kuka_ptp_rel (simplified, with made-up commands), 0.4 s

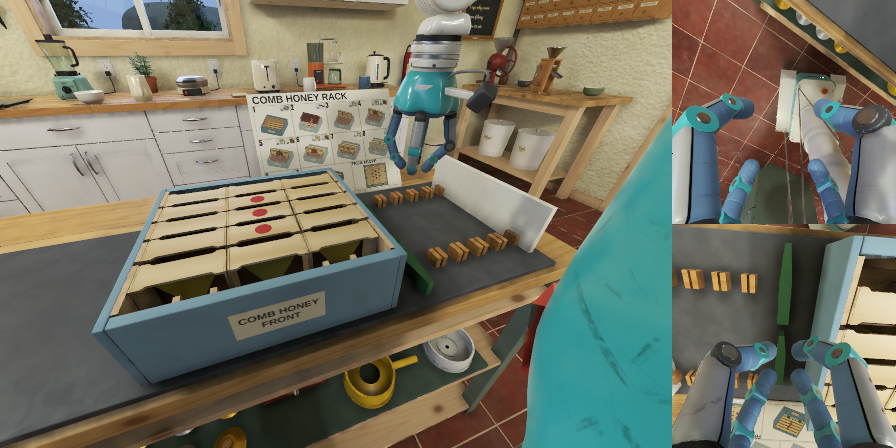R joints 53 100 -68 129 88 -69 21, 316 -424 213, 2 -2 -100, 92 38 1, 22, tips 0 -18 123, 18 0 123, 0 18 123, -18 0 123. L joints 74 63 -78 125 -95 79 38, 359 218 212, -1 -1 -100, 77 -63 -1, 68, tips 0 41 123, 41 0 123, 0 -41 123, -41 0 123. Torso joints 526. Base. Head -46 34. Camera 138 -63 358, 58 -59 -56, -72 -70 0

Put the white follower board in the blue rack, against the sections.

R: PTP_REL {A1 -2.28, A2 3.77, A3 -0.68, A4 -2.76, A5 1.82, A6 2.90, A7 3.93}
R: GRIP(40.1)
R: SET_thumb({thumb_x 0.0, thumb_y -8.3, thumb_z 0.4})
R: SET_index({index_x 8.3, index_y 0.0, index_z 0.2})
R: SET_middle({middle_x 0.0, middle_y 9.1, middle_z 0.0})
R: SET_ring({ring_x -8.1, ring_y 0.0, ring_z -0.1})
L: GRIP(68.1)
